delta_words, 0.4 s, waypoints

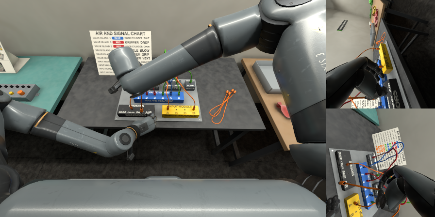R -77 429 399, 46 89 7, -43 16 89, 0, tips 18 36 108, 24 52 110, 6 45 63, -14 43 56. L -85 591 296, -18 73 66, -94 7 -34, 25, tips 17 -26 124, 25 -67 124, 6 -68 125, -15 -69 121. Base. Head 0 57. Camera 713, 0 84 54, 100 0 0

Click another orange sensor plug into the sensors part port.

R left 23 down 43 near 4 tipnear 1 ccw 6 tipright 1 open 1t500507497i499493496m500500501r500499501 L left 45 down 6 near 2 tipnear 1 ccw 2 tipleft 1 open 1t499501500i500500501m500500500r500501500 B500500500
